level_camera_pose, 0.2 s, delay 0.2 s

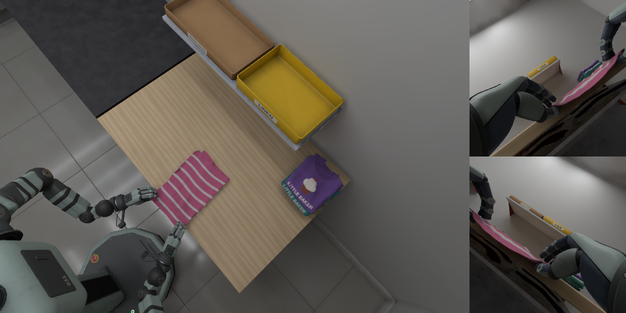R -166 1135 85, 28 49 82, 32 -86 40, 12, tips 13 25 105, 17 50 106, 4 51 105, -11 50 102. L -274 1136 205, 84 49 22, -43 86 -27, 10, tips 13 -26 105, 18 -49 106, 3 -49 106, -11 -49 102. Base. Camera 1963, 5 95 32, 100 -6 0
R459784271528549582532414540012t500500500i500500500m500500500r500500500 L431784301584549522457586473010t500500500i500500500m500500500r500500500 B500500500

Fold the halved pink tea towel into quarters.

R458783271529549582532414540000t500508500i500490499m500492500r500491500 L431784301584549522457586473000t500490499i500510498m500511499r500510500
